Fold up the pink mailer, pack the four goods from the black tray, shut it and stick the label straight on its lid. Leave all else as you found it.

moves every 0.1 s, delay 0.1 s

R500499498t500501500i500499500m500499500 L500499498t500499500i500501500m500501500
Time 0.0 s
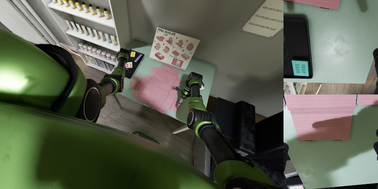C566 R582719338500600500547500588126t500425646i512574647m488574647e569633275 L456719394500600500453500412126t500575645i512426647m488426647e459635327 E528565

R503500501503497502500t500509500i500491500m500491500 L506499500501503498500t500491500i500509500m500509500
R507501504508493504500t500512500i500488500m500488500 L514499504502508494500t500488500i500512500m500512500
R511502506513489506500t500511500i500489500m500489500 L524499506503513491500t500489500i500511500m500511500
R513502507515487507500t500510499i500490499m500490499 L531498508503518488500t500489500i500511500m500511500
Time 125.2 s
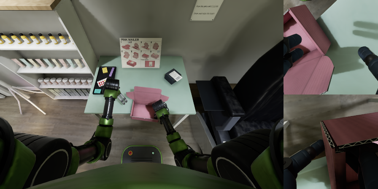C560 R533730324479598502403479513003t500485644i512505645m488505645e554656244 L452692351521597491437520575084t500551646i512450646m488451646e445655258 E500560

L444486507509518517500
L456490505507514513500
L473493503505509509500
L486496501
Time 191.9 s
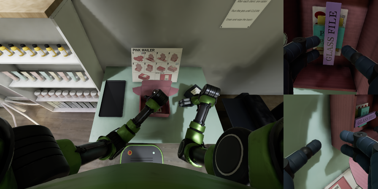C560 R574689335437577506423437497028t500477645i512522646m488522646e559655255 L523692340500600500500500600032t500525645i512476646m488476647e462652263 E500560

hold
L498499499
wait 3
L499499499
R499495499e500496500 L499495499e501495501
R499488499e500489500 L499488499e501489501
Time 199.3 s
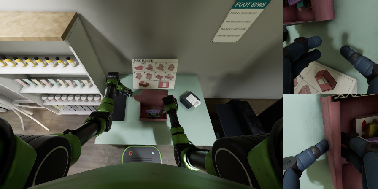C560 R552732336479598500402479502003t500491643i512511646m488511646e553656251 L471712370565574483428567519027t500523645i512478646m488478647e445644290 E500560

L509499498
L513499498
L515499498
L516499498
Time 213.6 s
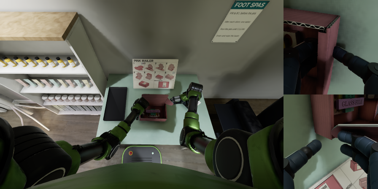C560 R564712351432573500427432499026t500477645i512519646m488522647e562653270 L494736334521598501402521501001t500509640i512491646m488490646e456654264 E500560

R492502493500507501500i500505502
Ri500505501
Ri500505501
hold
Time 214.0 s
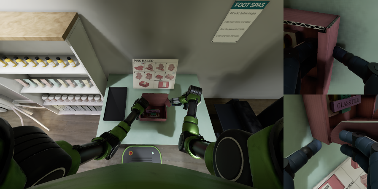C560 R562712349432573504427432504027t500477645i512521647m488522647e561654266 L494736334521598501402521501001t500509640i512491646m488490646e456654264 E500560

Ri500505501
hold
R498501500500501501500i500505500
R490503496500509502500
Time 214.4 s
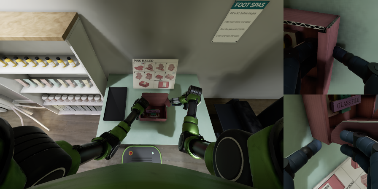C560 R562712349432573504427431504027t500477645i512522647m488522647e561654266 L494736334521598501402521501001t500509640i512491646m488490646e456654264 E500560

R481504492500517503500
R475503491500525503500
R475501492500527502500i500503501
R478499489500523501500i500502501
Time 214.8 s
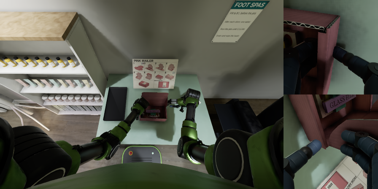C560 R556713347432571520432429520028t500477645i512524647m488522647e557655257 L494736334521598501402521501001t500509640i512491646m488490646e456654264 E500560

R481499485500517501500
R483499487500514500500i500501501
R483499492500515500500i500500501
R480499501500521500500i500499500
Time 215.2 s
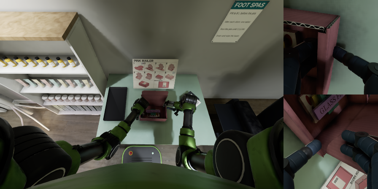C560 R550713343437571532437429532028t500477645i512524648m488521647e555656248 L494736334521598501402521501001t500509640i512491646m488490646e456653264 E500560

R477499508500528500500m500501500
R475499513500533500500i500499499
R476500517500534500500i500499499m500502500
R480500521500529501500i500499499
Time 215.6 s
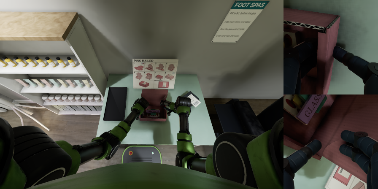C560 R543712346451571550450429550027t500477645i512523647m488520646e554656242 L495736334521598501402521501001t500509640i512491646m488490646e456653264 E500560

R485500524500521501500i500499500m500503501
R491500520m500504501
Rm500505501
R499501507500502500500m500506501
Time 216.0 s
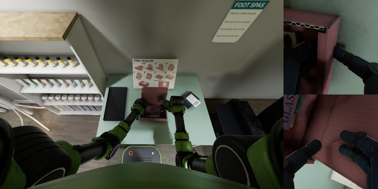C560 R539712352460571559461429559026t500477645i512522647m488519646e554656244 L495736334521598501402521501001t500509640i512491646m488490646e456653264 E500560

Rm500506502
Rm500507502
R500501502
hold
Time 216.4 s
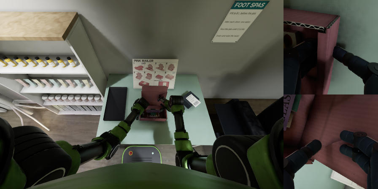C560 R539712353461570559461429559027t500477645i512522647m488521646e554656244 L495736334521598501402521501001t500509640i512491646m488490646e456653264 E500560

Rm500506502
Rm500506502
Rm500506502
Rm500506501
hold
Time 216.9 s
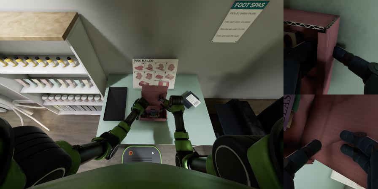C560 R539712353461570559461429559028t500477645i512522647m488523647e554656244 L495736334521598501402521501001t500509640i512491646m488490646e456653264 E500560

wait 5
R501501500
R503501493500496500500m500504501
R507501485500492500500
R513501481499483500500
R518502481499475500500
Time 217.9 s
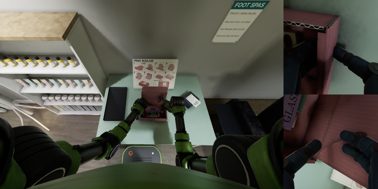C560 R541712349456570556457429556029t500477645i512522647m488525647e554656242 L495736334521598501402521501001t500509640i512490646m488490646e456653264 E500560

R522502484500469500500m500501500
R524503487500467500500m500499500
R523503492500471500500
R521503498500477500500m500498500
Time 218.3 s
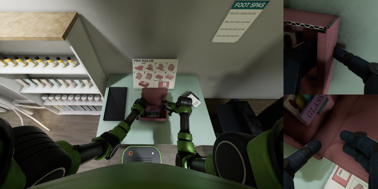C560 R547712344440570539441429538029t500477645i512522647m488525647e554656245 L495736334521598501402521501001t500509640i512490646m488490646e456653264 E500560

R518503507499483500500m500498500
R517502514500487500500
R518502515500485499500m500498499
R520502512500481499500
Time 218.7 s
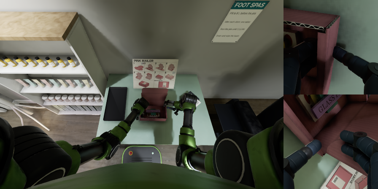C560 R553713346434570527435429527028t500477645i512522647m488523647e556656253 L495736334521598501402521501001t500509640i512490646m488490646e456653264 E500560

R523502510499476498500
R525501510499474498500
R520501508499480498500
hold
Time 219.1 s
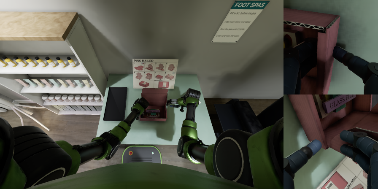C560 R559713348430571510429430510027t500477645i512522647m488521646e560654263 L495736334521598501402521501001t500509640i512490646m488490646e456653264 E500560

hold
hold
hold
hold
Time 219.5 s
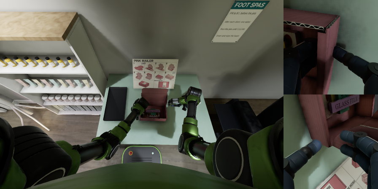C560 R561713348431572507429430507027t500477645i512522647m488521646e560654265 L495736334521598501402521501001t500509640i512490646m488490646e456653264 E500560

hold
hold
R500501502
R500502503
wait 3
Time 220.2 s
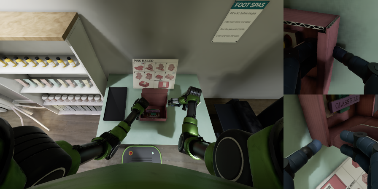C560 R561714349431572507429430507027t500477645i512522647m488521646e560654265 L495736334521598501402521501001t500509640i512490646m488490646e456653264 E500560

hold
R500490491502509502500t500494500i500506500m500506500 L502509498t500485493i500518492m500518492
R499480482504518503500 L502505498t500496499i500505499m500505499
R496470477505527504500 L502502498t500501500i500499500m500499500
R493465477506532505500m500503500 L501499498t500502500i500498500m500498500
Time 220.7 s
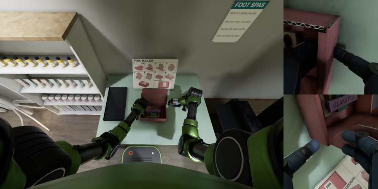C560 R561711346431571513430429511035t500473645i512526647m488525646e559655260 L495736333521598500402521501002t500510640i512490646m488490646e456653263 E500560

R488461481506534506500t500499500 L501487498t500503500i500497499m500497499
R483460485507535506500 L500474498t500505501i500494500m500494500
R477459492507535506500 L500466498t500510503i500491500m500491500
R473459499507535506500 L499466499500500499500t500511504
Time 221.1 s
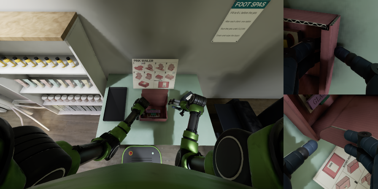C560 R557698340439565545443424532039t500471645i512528647m488528646e551656238 L495731332520598500402520501013t500515641i512485646m488485646e454654261 E500560

R468459506506535507500 L498472501500500495500t500507503
R465460511506535507500 L495480503499500490500t500501502
R461461515506535507500 L492489505499500482500
R459462518507535507500 L490494507499500475500
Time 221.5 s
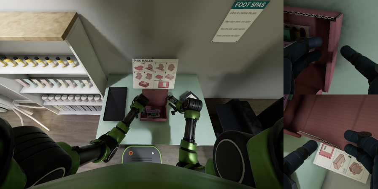C560 R549687343454559567460419544040t500471645i512528647m488528646e551655230 L494723333525597500403525501027t500523645i512479647m488479647e453654260 E500560

R458465522507535506500 L488497508500500470500
R458470524506535506500 L487498509500500468500
R462478525506532506500 L487498510500500467500
R468487523505527505500 L488499510500500469500
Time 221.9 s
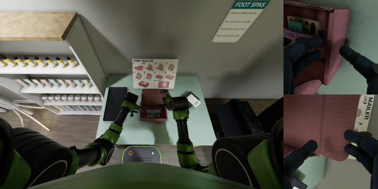C560 R535674351484551585486414549040t500471645i512528647m488528646e557655233 L492722336555583498417555501026t500522645i512479647m488479647e447655256 E500560

R478497519504520504500 L491499507501500477500
R487506515502512503500
R495514511
R498519508 L500499499
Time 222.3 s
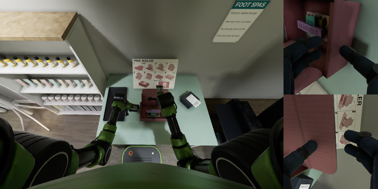C560 R529673357500548588499412548040t500471645i512528647m488528646e557656238 L490721338573568498432573501026t500522645i512479647m488479647e446655255 E500560

R500522506
R500522503
R500517501
R500510500
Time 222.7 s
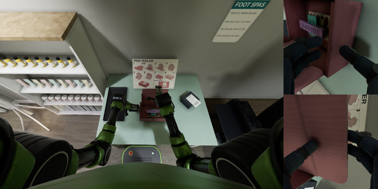C560 R528679360501547588501412547040t500471645i512528647m488528646e556656239 L490721338574567499433574501026t500522645i512479647m488479647e445655255 E500560

hold
hold
hold
hold
Rt500499501
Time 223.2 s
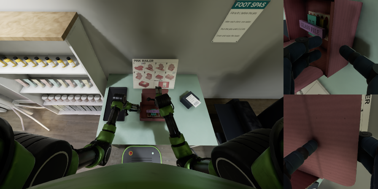C560 R528682360501547588501412547040t500471646i512528647m488529646e556656239 L490721338574567499433574501026t500522645i512479647m488479647e445655255 E500560

R500500498 L500499498
R500499497 L500499497
Rm500499500
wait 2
Rt500501499
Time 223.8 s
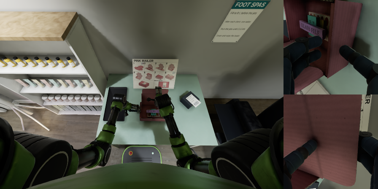C560 R528682359501548588501412548041t500470646i512528647m488528646e556656239 L490721338574567499433574501026t500522645i512479647m488479647e445656254 E500560

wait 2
R500499496t500505500i500495500m500495500 L502504499t500496500i500505500m500505500
R500498493 L504509499
Ri500498500m500501500 L505513499t500496500i500505500m500505500
R500499495t500505500i500501500m500502500 L505514499t500496500i500504500m500504500
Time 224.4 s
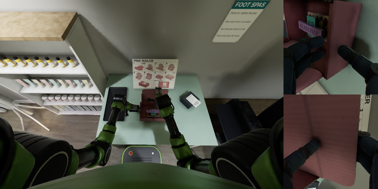C560 R528681358501547588501412547034t500475646i512526647m488526647e557656237 L491723337574567499433574501018t500518645i512483647m488483647e446655255 E500560

R500500496501500500500t500505500 L503513499t500493498i500506498m500506498
R500500496t500505500 L502512500t500498500i500502500m500502500
R500499495502500500500t500505500 Lt500497499i500504499m500504499
R500499494t500505500 Li500505499
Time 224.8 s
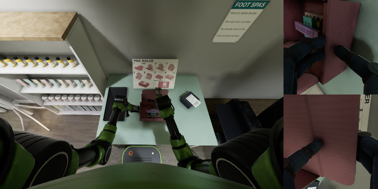C560 R528682357501547588501412547032t500479646i512527647m488528647e557656237 L491726338574567499433574502013t500514644i512483647m488483647e446655256 E500560

R500500494502500500500t500506500
R500500493502500500500t500506500 L501506499
R500501492503500500500t500504500
R500502491503500500500t500511495i500489497m500490498
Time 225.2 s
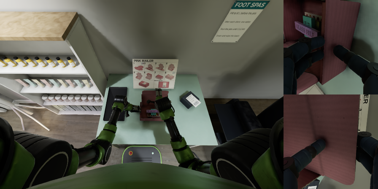C560 R528682355501545589501411545026t500484646i512528647m488528647e558655234 L491726338575566499434575502013t500513644i512483647m488483647e446655257 E500560

R500503490503500500500t500522488i500479493m500480494
R500505490504500500500t500529481i500472489m500473490
R500511491508500499500t500521487i500477492
R500515494513501499500t500515492i500479493m500480493
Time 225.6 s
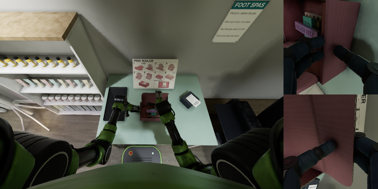C560 R528683352501541591501409541000t500500637i512517644m488517643e561655230 L491726339575566499434575502013t500513644i512483647m488483647e446655257 E500560

R501519496518501499500t500513495
R501522496521500500500t500511496i500479492m500480493
R501525497522500500500t500511496i500477490m500478491
R501526499521499500500i500476489m500476490 L501506499
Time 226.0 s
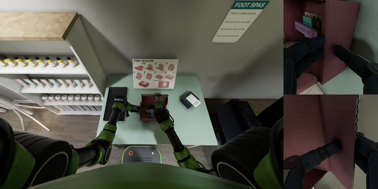C560 R528686352502524597501403524000t500504637i512516645m488517645e564653225 L491726339575566499434575502013t500513644i512483647m488483647e446655257 E500560

R501527502517499500500i500476489
R500525504512499500500
R500520504i500476489m500477489
R500513503503500500500
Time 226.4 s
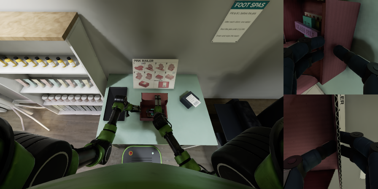C560 R528692353502504600501400504000t500501640i512516645m488516645e566653223 L491726339575566499434575502012t500513644i512483647m488483647e446655257 E500560

hold
hold
hold
hold
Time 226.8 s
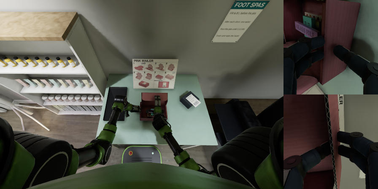C560 R528693353502502600501400502000t500501640i512516645m488516644e565653224 L491726339575566499434575502012t500513644i512483647m488483647e446655257 E500560

Rt500510494i500482492m500483492
Rt500504498i500494498m500494498
Rt500499500i500501500m500501500
Rt500498500i500502500m500502500
Rt500496500i500502500m500502500
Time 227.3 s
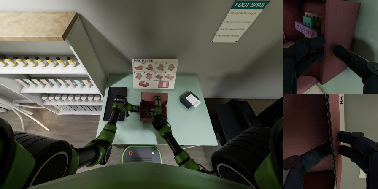C560 R528694353502502600501400502001t500500641i512518645m488518645e565653224 L491726339575566499434575502012t500513644i512483647m488483647e446655257 E500560

Rt500495501i500502500m500502500
Rt500480503i500510500m500510500
Rt500479504i500512501m500512501
Rt500482503i500511500m500512501
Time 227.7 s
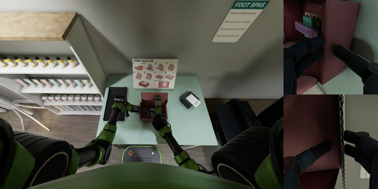C560 R528694353502503600501400503029t500483643i512530646m488530646e565653224 L491726338575566499434575502012t500513644i512483647m488483647e446655257 E500560

Rt500490502i500507500m500508501
R501501499i500503500
R500498488m500501500
R500496477i500498500m500498500
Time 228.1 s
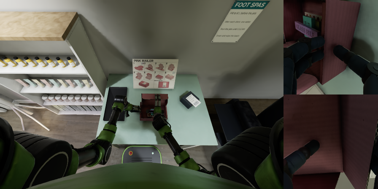C560 R528694352502503600501400503046t500474645i512537646m488538647e565653223 L491726338575566499434575502012t500513644i512483647m488483647e446655257 E500560

R500494468t500499500i500496500m500497500
R500493466i500495500m500495500
R500490472498499500500i500495500
R500485481495498500500i500495500
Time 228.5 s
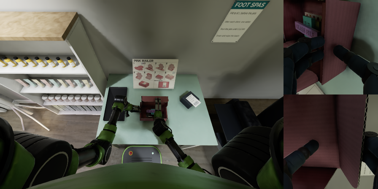C560 R528692342502504600501400504044t500473645i512534647m488534647e572650217 L491726338575566499434575502013t500513644i512483647m488483647e446655257 E500560

R500474492490496501500i500496500m500498500
R499464500485494501500m500498500
R495454510480492502500m500496500
R491450518477491502500m500495500
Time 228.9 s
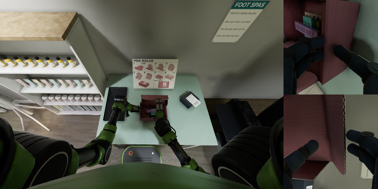C560 R528683341497518598501402518041t500473645i512531647m488532647e571649214 L491726338575566499434575502013t500513644i512483647m488483647e446655257 E500560

R489454525477491503500i500498500m500494500
R489464530478492503500i500496500
R492478535481494503500i500496500
R495490538483495502500
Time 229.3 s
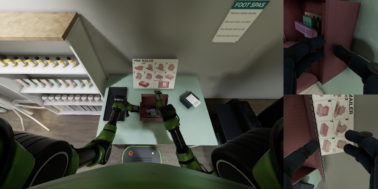C560 R525671349488541591501409541037t500473645i512528647m488526647e561654228 L491726338575566499434575502013t500513644i512483647m488483647e446655257 E500560

R498503539486496502500
R499511536488497502500
R500511526
hold
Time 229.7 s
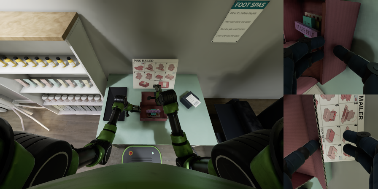C560 R524673359484552584501415553036t500473645i512526647m488526647e555656241 L491726338575566499434575502013t500513644i512483647m488483647e446655256 E500560

hold
hold
hold
hold
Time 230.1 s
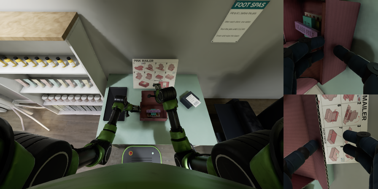C560 R524674361484553583501416554036t500473645i512526647m488526647e554656245 L491726338575566499434575502013t500513644i512483647m488483647e446655256 E500560

hold
R500501501
Rt500501500
hold
R501500501
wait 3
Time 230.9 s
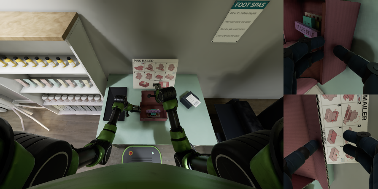C560 R524674361484553583501416554036t500473645i512526647m488526647e554656246 L491726338575566499434575502013t500513644i512483647m488483647e446655256 E500560

R500500489
R500499478
R500498468
R500497465
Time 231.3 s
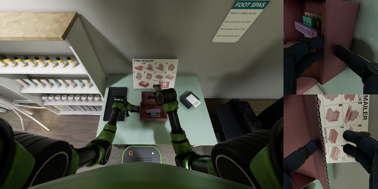C560 R524674357484553583501416554036t500473645i512526647m488526647e555656243 L491726338575566499434575502013t500513644i512482647m488483647e446655256 E500560

R499497467
R499497472
R500491481
R500484490
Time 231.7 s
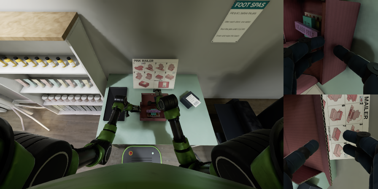C560 R524673348484553583501416554036t500473645i512526647m488526647e558655234 L491726338575566499434575502013t500513644i512483647m488483647e446655257 E500560

R500475496t500499500
R500470499
R500476500
hold
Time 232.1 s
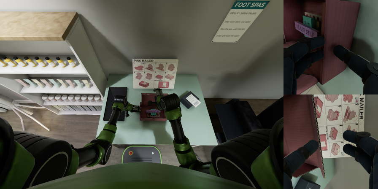C560 R523664346484553583501416554036t500473645i512526647m488526647e558655235 L491726338575566499434575502013t500513644i512483647m488483647e446655257 E500560

hold
hold
hold
hold
R501501512
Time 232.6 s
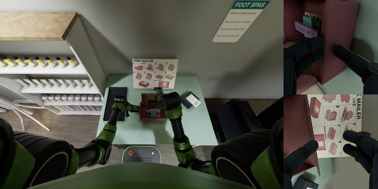C560 R523663346484553583501416554036t500472645i512526647m488526647e557656236 L491726338575566499434575502013t500513644i512483647m488483647e446655257 E500560

R502501524
R503502534
R503502538
R502502536
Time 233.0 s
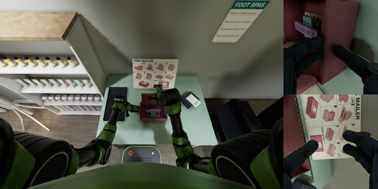C560 R524663353484553583501416554036t500472645i512526647m488526647e556656241 L491726338575566499434575502013t500513644i512483647m488483647e446655257 E500560

R502502530
R501505520
R501509511
R500515503
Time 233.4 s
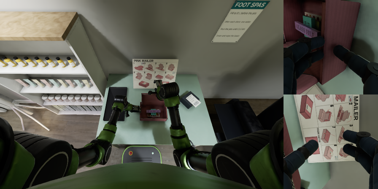C560 R524665362484554583501416554036t500472645i512526647m488526647e553656249 L491726338575566499434575502013t500513644i512482647m488483647e446655256 E500560

R500519499
R500523497
R500523496
R501517497
